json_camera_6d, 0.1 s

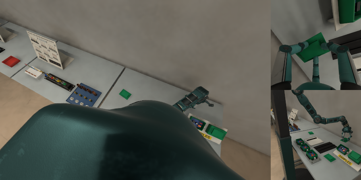R 474 110 777, -1 47 88, -96 24 -14, 47, tips 0 -34 152, 22 13 150, -31 18 152. Base. Camera 859, 0 -43 -90
{"arm": {"position": [0.474, 0.110, 0.777], "rotation": [0.273, 0.848, -0.454, -0.962, 0.237, -0.136], "gripper": 0.047, "thumb": [0.000, -0.034, 0.152], "index": [0.022, 0.013, 0.150], "middle": [-0.031, 0.018, 0.152]}, "base": [0.000, 0.000, 0.000]}

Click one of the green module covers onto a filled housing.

{"arm": {"position": [0.462, 0.115, 0.743], "rotation": [0.182, 0.864, -0.469, -0.983, 0.150, -0.106], "gripper": 0.032, "thumb": [0.000, -0.028, 0.151], "index": [0.022, 0.012, 0.150], "middle": [-0.025, 0.015, 0.150]}, "base": [0.000, 0.000, -0.001]}
